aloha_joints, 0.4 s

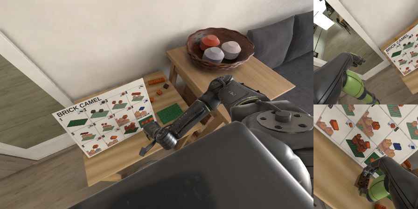R joints 51 37 -116 121 -4 -76 103, 296 -94 748, 0 0 -100, 99 17 0, 26, tips 15 26 124, 24 67 125, 7 67 125, -10 40 58, -21 40 52. L joints 59 116 -17 139 112 -77 38, 266 333 1215, 0 0 -100, -100 0 0, 96, tips 15 12 123, 21 -106 124, 4 -106 125, -13 -107 122, -28 -104 102. Torso joints 470. Base. Head -26 58. Camera 83 -29 1425, 48 -23 -85, -44 -90 0
[1.038, 2.018, -0.294, 2.420, 1.946, -1.351, 0.655, 1.00, 0.015, 0.012, 0.123, 0.021, -0.106, 0.124, 0.004, -0.106, 0.125, -0.013, -0.107, 0.122, -0.028, -0.104, 0.102, 0.889, 0.645, -2.023, 2.106, -0.072, -1.325, 1.804, 0.27, 0.015, 0.026, 0.124, 0.024, 0.067, 0.125, 0.007, 0.067, 0.125, -0.010, 0.040, 0.058, -0.021, 0.040, 0.052, 0.470, 0.000, 0.000, 0.000, -0.452, 1.009]

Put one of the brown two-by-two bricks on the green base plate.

[1.036, 2.017, -0.291, 2.421, 1.946, -1.351, 0.657, 1.00, 0.015, 0.012, 0.123, 0.021, -0.106, 0.124, 0.004, -0.106, 0.125, -0.013, -0.107, 0.122, -0.028, -0.104, 0.102, 0.938, 0.790, -2.016, 2.153, -0.066, -1.237, 1.794, 0.12, 0.016, 0.049, 0.117, 0.023, 0.055, 0.122, 0.006, 0.056, 0.121, -0.010, 0.041, 0.057, -0.021, 0.040, 0.052, 0.470, 0.000, 0.000, 0.000, -0.452, 1.009]
